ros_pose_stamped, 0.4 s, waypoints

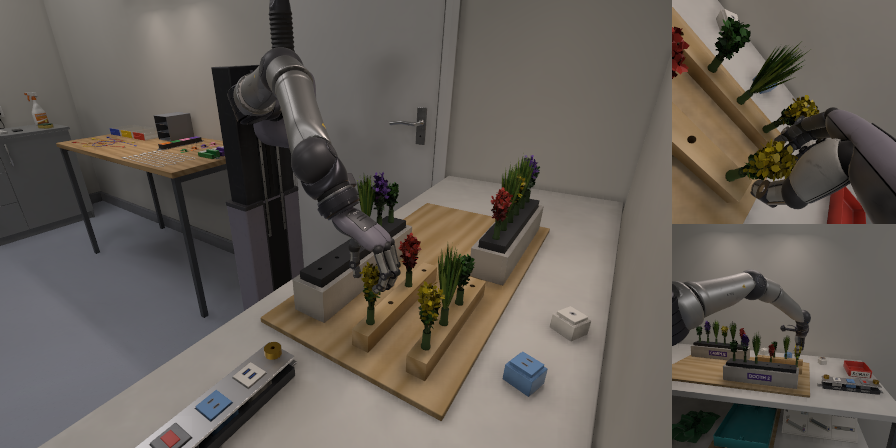R 629 -422 136, 0 0 -100, 100 1 0, 40, tips 12 11 104, 18 64 105, 3 63 105, -11 60 102. Base. Camera 900 -848 453, -57 71 -41, 79 61 -3
pose: {position: {x: 0.6287, y: -0.4217, z: 0.1363}, orientation: {x: 0.704, y: 0.710, z: 0.000, w: 0.002}}
gripper: {position: 0.0398}
thumb: {thumb_x: 0.0125, thumb_y: 0.0110, thumb_z: 0.1044}
index: {index_x: 0.0180, index_y: 0.0641, index_z: 0.1055}
middle: {middle_x: 0.0035, middle_y: 0.0626, middle_z: 0.1054}
ring: {ring_x: -0.0107, ring_y: 0.0599, ring_z: 0.1018}
base: {forward: 0.0000, left: 0.0000, turn_left: 0.000}

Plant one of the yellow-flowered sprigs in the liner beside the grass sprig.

pose: {position: {x: 0.6283, y: -0.4217, z: 0.1586}, orientation: {x: 0.704, y: 0.710, z: 0.000, w: 0.002}}
gripper: {position: 0.0350}
thumb: {thumb_x: 0.0125, thumb_y: 0.0141, thumb_z: 0.1045}
index: {index_x: 0.0181, index_y: 0.0620, index_z: 0.1056}
middle: {middle_x: 0.0035, middle_y: 0.0632, middle_z: 0.1052}
ring: {ring_x: -0.0107, ring_y: 0.0583, ring_z: 0.1018}
base: {forward: 0.0000, left: -0.0002, turn_left: 0.000}
